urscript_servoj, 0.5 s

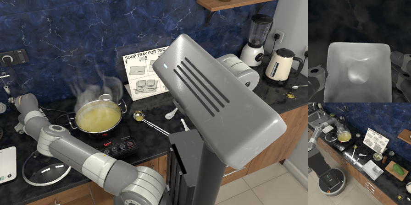R joints 38 83 -56 38 50 57 59, 572 -725 49, 24 -39 -89, -85 -52 0, 95, tips 0 -62 176, 30 59 178, 0 56 178, -30 52 179. Torso joints 865. Base. Camera 124 411 1086, -18 -73 -66, -97 25 -1
servoj([0.6693, 1.4535, -0.9781, 0.6642, 0.8750, 1.0005, 1.0379])
rq_move(96)
set_thumb([0.000, -0.062, 0.176])
set_index([0.030, 0.059, 0.178])
set_middle([0.000, 0.056, 0.178])
set_ring([-0.030, 0.052, 0.179])
set_torso([0.865])
set_base([0.000, 0.000, 0.0000])

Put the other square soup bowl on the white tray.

servoj([0.6381, 1.3946, -1.0319, 0.7150, 0.8850, 1.0663, 0.9962])
rq_move(121)
set_thumb([0.000, -0.050, 0.176])
set_index([0.030, 0.047, 0.178])
set_middle([0.000, 0.046, 0.178])
set_ring([-0.030, 0.046, 0.178])
